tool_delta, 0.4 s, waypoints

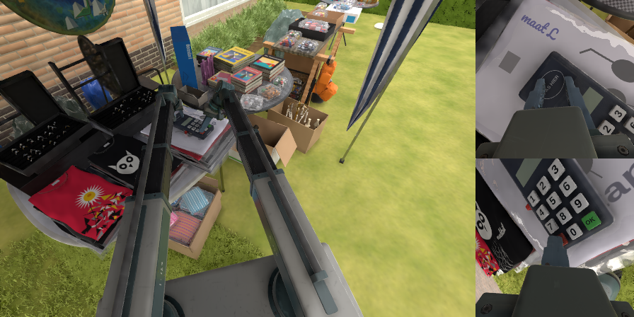R -178 658 730, -52 85 -12, 82 53 20, 0. L -317 665 847, -11 88 47, 98 0 22, 30. Camera 840, 0 77 64, 100 0 0

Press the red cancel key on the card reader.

R501496494507500500500 L500500502500499500501
